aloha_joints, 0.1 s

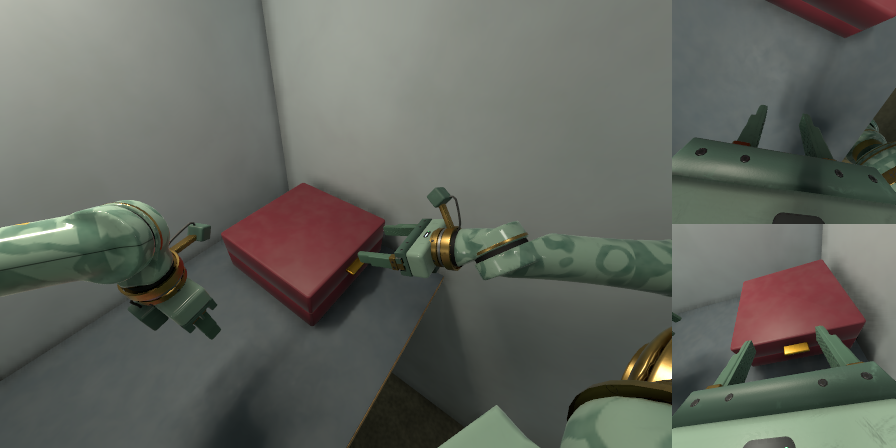R joints -24 80 9 142 34 -36 59, 434 -264 200, 78 40 -47, 45 -89 -2, 85. L joints 104 28 -103 111 115 -88 52, 435 74 162, 5 -7 -100, -83 -55 0, 46. Torso joints 318. Camera 149 -36 565, 68 -32 -66, -43 -90 0
[1.823, 0.495, -1.805, 1.938, 2.010, -1.534, 0.905, 0.42, -0.410, 1.388, 0.161, 2.486, 0.587, -0.620, 1.034, 0.77, 0.318]

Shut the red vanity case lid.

done
